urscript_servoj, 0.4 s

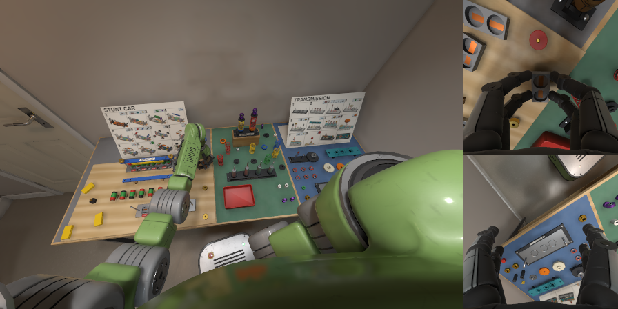R joints 85 -29 84 60 114 155 -18, 112 -567 177, 0 0 -100, 68 73 0, 126, tips 18 -74 147, 18 74 147, -18 74 147, -18 -74 147. L joints -22 17 36 39 143 114 -89, 559 0 44, 0 0 -100, 29 -96 0, 25, tips 18 20 146, 18 -20 146, -18 -20 146, -18 20 146. Torso joints 779. Base. Camera 101 -23 793, 52 -16 -84, -29 -96 0
servoj([1.4900, -0.5051, 1.4660, 1.0546, 1.9924, 2.7020, -0.3180]) # right
rq_move(0) # right
set_thumb([0.018, -0.074, 0.147]) # right
set_index([0.018, 0.074, 0.147]) # right
set_middle([-0.018, 0.074, 0.147]) # right
set_ring([-0.018, -0.074, 0.147]) # right
servoj([-0.3878, 0.3047, 0.6366, 0.6878, 2.4900, 1.9866, -1.5468]) # left
rq_move(205) # left
set_thumb([0.018, 0.020, 0.146]) # left
set_index([0.018, -0.020, 0.146]) # left
set_middle([-0.018, -0.020, 0.146]) # left
set_ring([-0.018, 0.020, 0.146]) # left
set_torso([0.779])
set_base([0.000, 0.000, 0.0000])

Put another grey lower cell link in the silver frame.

servoj([1.4891, -0.5033, 1.4643, 1.0540, 1.9926, 2.7015, -0.3165]) # right
servoj([-0.2538, -0.1034, 0.9005, 0.9704, 2.3630, 2.2076, -1.4457]) # left
rq_move(236) # left
set_thumb([0.018, 0.008, 0.142]) # left
set_index([0.018, -0.004, 0.140]) # left
set_middle([-0.018, -0.004, 0.140]) # left
set_ring([-0.018, 0.003, 0.140]) # left
